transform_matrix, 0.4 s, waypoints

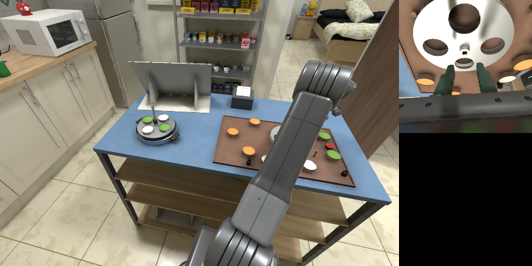R 663 -132 81, -22 45 -87, -89 -45 0, 36. Base. Camera -89 30 616, 70 28 -66, 37 -93 0
matrix: 0.387 -0.894 -0.224 0.663 -0.775 -0.447 0.446 -0.132 -0.499 0.001 -0.866 0.081; gripper: 0.036
base: 0.000 0.000 0.000

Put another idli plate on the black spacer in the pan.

matrix: 0.387 -0.894 -0.224 0.663 -0.775 -0.447 0.447 -0.132 -0.500 0.001 -0.866 0.041
